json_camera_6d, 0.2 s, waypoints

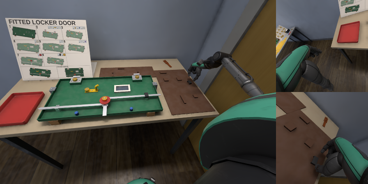R 366 -102 763, -5 71 70, -27 -69 67, 25, tips 15 20 124, 15 74 125, 7 44 74, -10 41 66, -21 39 59. L -534 132 169, -5 70 71, 76 49 -43, 96, tips 15 12 123, 21 -106 124, 4 -106 125, -13 -107 122, -28 -104 102. Base. Head -30 40. Camera 499, 5 -71 -70
{"right": {"position": [0.366, -0.102, 0.763], "rotation": [-0.963, 0.153, -0.224, -0.266, -0.688, 0.675], "gripper": 0.025, "thumb": [0.015, 0.020, 0.124], "index": [0.015, 0.074, 0.125], "middle": [0.007, 0.044, 0.074], "ring": [-0.010, 0.041, 0.066], "little": [-0.021, 0.039, 0.059]}, "left": {"position": [-0.534, 0.132, 0.169], "rotation": [0.647, -0.518, 0.559, 0.761, 0.486, -0.430], "gripper": 0.096, "thumb": [0.015, 0.012, 0.123], "index": [0.021, -0.106, 0.124], "middle": [0.004, -0.106, 0.125], "ring": [-0.013, -0.107, 0.122], "little": [-0.028, -0.104, 0.102]}, "base": [0.000, 0.000, 0.000], "head": [-0.518, 0.692]}

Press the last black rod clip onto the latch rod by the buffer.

{"right": {"position": [0.366, -0.093, 0.772], "rotation": [-0.963, 0.153, -0.223, -0.266, -0.688, 0.675], "gripper": 0.025, "thumb": [0.015, 0.019, 0.124], "index": [0.014, 0.074, 0.125], "middle": [0.007, 0.044, 0.074], "ring": [-0.010, 0.041, 0.066], "little": [-0.021, 0.039, 0.059]}, "left": {"position": [-0.534, 0.132, 0.169], "rotation": [0.647, -0.518, 0.559, 0.761, 0.486, -0.430], "gripper": 0.096, "thumb": [0.015, 0.012, 0.123], "index": [0.021, -0.106, 0.124], "middle": [0.004, -0.106, 0.125], "ring": [-0.013, -0.107, 0.122], "little": [-0.028, -0.104, 0.102]}, "base": [0.000, 0.000, 0.000], "head": [-0.517, 0.691]}
